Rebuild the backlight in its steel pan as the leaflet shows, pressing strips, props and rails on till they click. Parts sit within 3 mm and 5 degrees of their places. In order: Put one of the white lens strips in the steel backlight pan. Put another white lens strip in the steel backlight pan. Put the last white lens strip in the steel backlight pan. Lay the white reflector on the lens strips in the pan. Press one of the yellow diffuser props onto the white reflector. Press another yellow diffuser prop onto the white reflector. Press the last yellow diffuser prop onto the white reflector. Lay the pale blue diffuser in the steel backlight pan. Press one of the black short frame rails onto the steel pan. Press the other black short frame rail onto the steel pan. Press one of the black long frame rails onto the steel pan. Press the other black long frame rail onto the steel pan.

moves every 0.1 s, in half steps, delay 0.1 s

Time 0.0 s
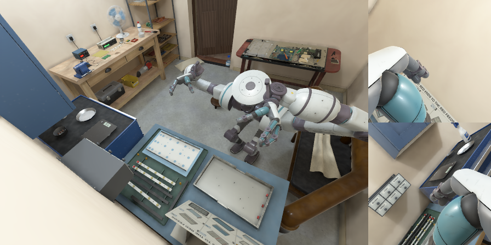C548 R478674481497524403400495502119t521486652i530630654m506630655e489742614 L554639362412525461463514592119t521513652i530370654m506370654e694660367

hold
Ri499500500m500498500
Ri497500500m500476498
Ri494500500m501446482
Ri493500499m502435454
Rm502455449
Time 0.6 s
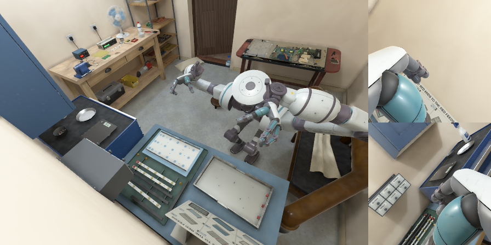C548 R478674481497524403400495502094t521486652i524628654m507573632e489742614 L554639362412525461463514592119t521513652i530370654m506370654e694660367

Rm502482465
Rm501495487
Rm500498492
hold
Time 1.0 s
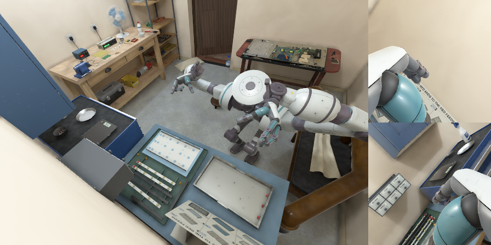C548 R478674481497524403400495502083t521486652i522626654m508554597e489742614 L554639362412525461463514592119t521513652i530370654m506370654e694660367

R500498500m500500496 L500498500
R502492501e500492500 L502492501e504488506
R502484501e502484501 L502484501e507476513
R501474503e504476502 L503474504e510466516
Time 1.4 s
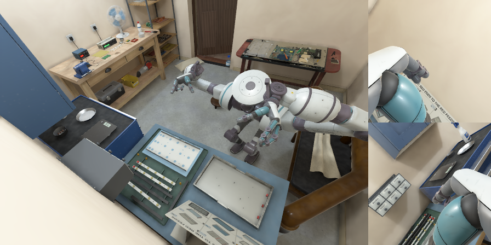C548 R478672481497524403400495502083t521486652i522626654m508554593e489741614 L554637362412525461463514592119t521513652i530370654m506370654e694658368

R501468503e504468505 L503466504e510460516
R502460501e506458505 L502460501e512450517
R502452501e510448507 L502452501e511442519
R502446501e509442509 L504446502e511438519
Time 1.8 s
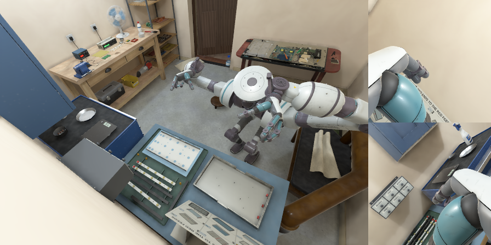C548 R478664482497524403400495502083t521486652i522626654m508554593e490733615 L555629362412525461463514592119t521513652i530370654m506370654e696648372

R501440503e511436510 L503440504499500502500e510436521
R502444501499500502500e511438510 L501442503e510436521
R502450501e511446510 L502450501e509440518
R500454500e509448509 L500454500e508444515
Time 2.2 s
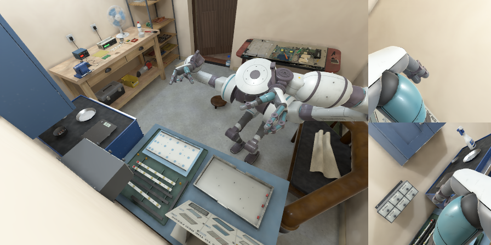C548 R479653482497524403400495502083t521486652i522626654m508554593e492720617 L555618363411524460463514592119t521513652i530370654m506370654e698636376

R500456500e509448509 L500456500e507446513
R500456500e509448509 L500456500e505446512
R500458500e508452506 L502458501e506446510
R499454502e508448506 L502454501e507444513
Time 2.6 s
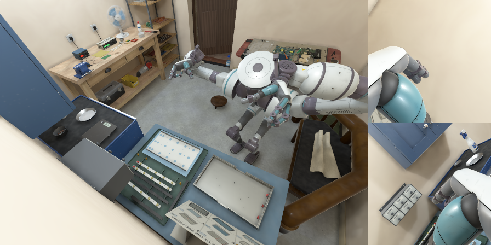C548 R479644482497524403400495502083t521486652i522626654m508554593e494710619 L555609363411524461463514592119t521513652i530370654m506370654e700625378

R499456502e510450507 L500456500e507444513
R500456500e509446509 L500454500e504444513
R500456500e508448506 L500456500e504446511
R500456500e508450506 L500456500e504448511
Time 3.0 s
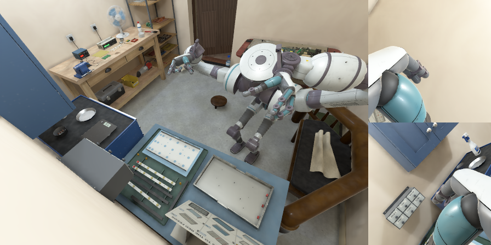C548 R479635482497524403400495502083t521486652i522626654m508554593e496699620 L555600363411524461463514592119t521513652i530370654m506370654e701614381

R500458500e508452506 L501458498e504450509
R500456500e507446508 L499456497e504448511
R500456500e507446508 L498456499e504448511
R500458500e508448506 L500458500e504450511
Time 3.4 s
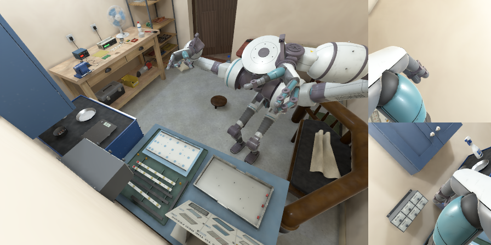C548 R479626482497524403400495502083t521486652i522626654m508554593e498689622 L555591362411524461463514592119t521513652i530370654m506370654e701604383

R500460500e506452505 L500460500e503452508
R500458500e506452505 L500460500e503452508
R498456499e506448505 L498456499e502450510
R498456499e506448505 L500456500e502452510
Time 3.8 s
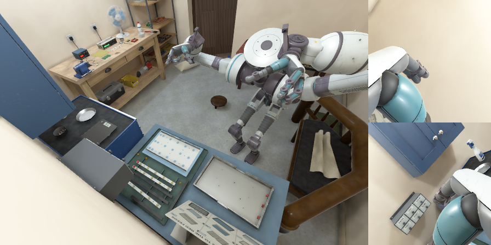C548 R479617482497524403400495502083t521486652i522626654m508554593e499679623 L555583362411524461463514592119t521513652i530370654m506370654e702594384

R500458500e506450505 L500458500e503454508
R500458500e506452505 L500460500e503454508
R500456500e506448505 L499456497e503452508
R498456499e506448505 L500454500e503452508
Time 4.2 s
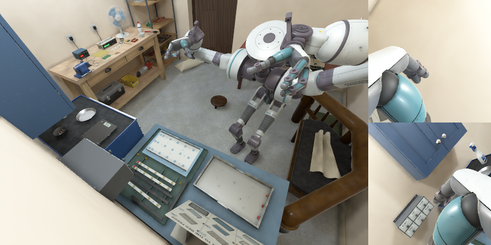C548 R479609482497524403400495502083t521486652i522626654m508554593e500669624 L555574362411524461463514592119t521513652i530370654m506370654e702585386

R498456499e506446505 L500454500e503452508
R500456500e504448505 L500456500e501452507
R500454500e506446505 L498454499e500450509
R500454500e506446505 L498454499e502450510
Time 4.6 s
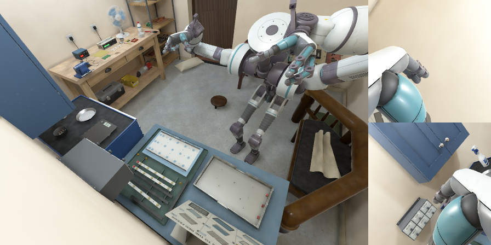C548 R478600482497523403400495502083t521486652i522626654m508554593e501659625 L555565362411524461463514592119t521513652i530370654m506370654e703575388

R500456500e506446505 L500454500e502452510
R499456502e506448505 L500456500e503454508
R500458500e506448505 L500458500e501454507
R498462499e504454505 L499462497e501452507
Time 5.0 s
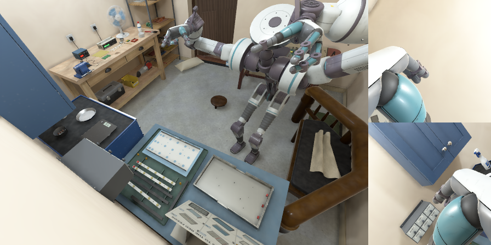C548 R478591482497524403400495502083t521486652i522626654m508554593e503648627 L555556362411524461463514592119t521513652i530370654m506370654e703565389

R498468499e502464501 L499468497e502452505
R498478499501502498500e500474500 L498478499501500498500e500462504
R498486499 L498490499e499478502
hold
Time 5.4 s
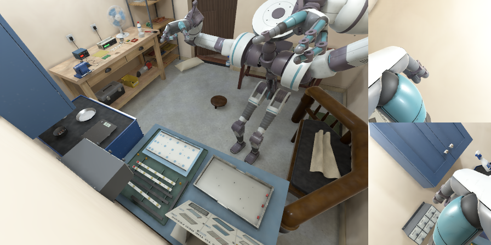C548 R478586481497524403400495502083t521486652i522626654m508554593e503642627 L555551362412525461463514592119t521513652i530370654m506370654e703558390

R498498499 L499498497
hold
hold
hold
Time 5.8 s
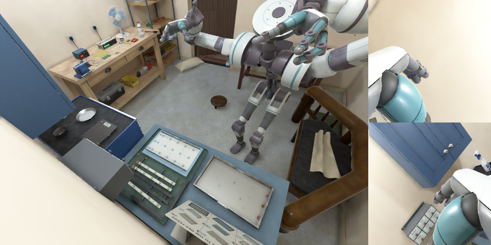C548 R478586481497524403400496502083t521486652i522626654m508554593e503642627 L554551361412525461463514592119t521513652i530370654m506370654e703558390

R500500500 L501496503
L501492503
R500502500e499504497 L502486501e502486505
Re497506496 L502480501e504478506
Re496510494 L503474504e504470506
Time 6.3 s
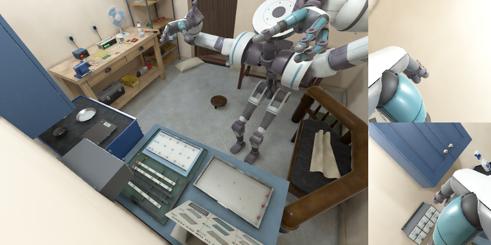C548 R478586481497524403400496502083t521486652i522626654m508554593e503643626 L555549362411525461463514592119t521513652i530370654m506370654e703555391

R500502500e495512493 L503472504e504468506
R501502498e497512492 L502464501e503462508
Re498514490 L502460501499500502500e504456509
R498502499e501514489 L502456501e504450511
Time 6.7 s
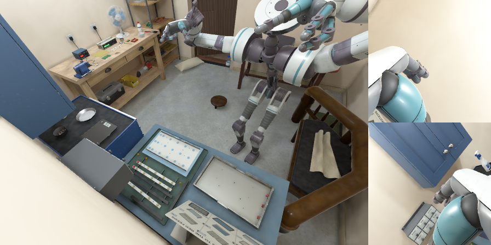C548 R478586481497524403400495502083t521486652i522626654m508554593e502645625 L555542362411524461463514592119t521513652i530370654m506370654e704548392

Re504516488 L503454504e505446512
R500504500e506516488 L504452502e504444513
Re510514489 L503450504e505442516
Re513510491 L502450501e503442515
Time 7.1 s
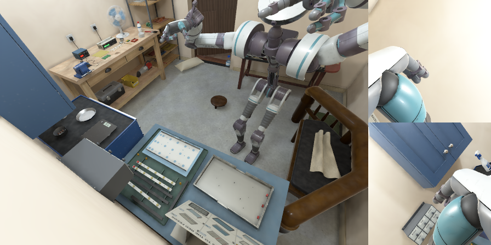C548 R478587481497524403400495502083t521486652i522626654m508554593e503649622 L556532363411524461463514592119t521513652i530370654m506370654e705537395

Re517508493 L502452501e503442515
Re519506494 L502452501e504442518
Re521504495 L502454501e504444518
R500500500e524500497 L502460501498500499500e503446517
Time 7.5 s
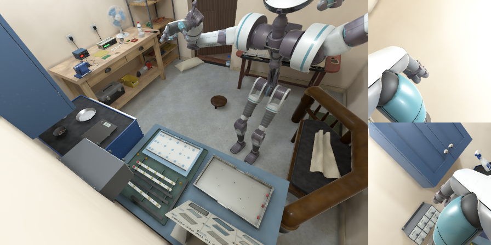C548 R478587481497524403400495502083t521486652i522626654m508554593e507651621 L556522363411524461463514592119t521513652i530370654m506370654e706526399

R500498500e526498497 L502464501e503444517
R503498499e525496499 L500470500e502450519
Re520496501 L497478496e499462515
R500500500e514496503 L496488495e495476509
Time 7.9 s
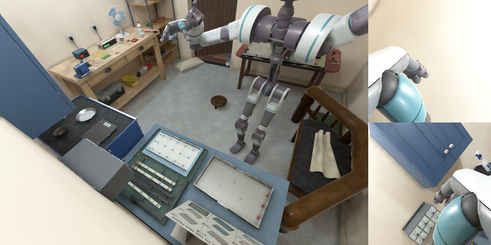C548 R478586481497524403400495502083t521486652i522626654m508554593e512651620 L556516363411524461463515592119t521513652i530370654m506370654e706516402

R499498502e511496501 L496490495e495484504
Re506496501 L496492495503500499500
L495500493
L497502496
